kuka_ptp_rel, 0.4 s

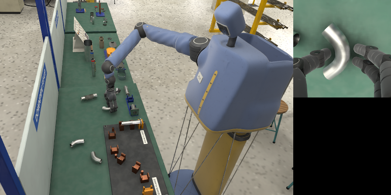R joints 76 69 -102 110 -69 -13 25, 599 -486 25, 0 0 -100, -24 97 0, 46, tips 0 -35 176, 15 34 178, -15 33 177. Torso joints 844. Base. Camera 838 941 1240, -28 -75 -60, -95 29 8

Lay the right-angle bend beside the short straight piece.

GRIP(18.1)
SET_thumb({thumb_x 0.0, thumb_y 14.6, thumb_z 0.1})
SET_index({index_x 0.0, index_y -14.9, index_z 0.2})
SET_middle({middle_x 0.0, middle_y -15.3, middle_z 0.1})
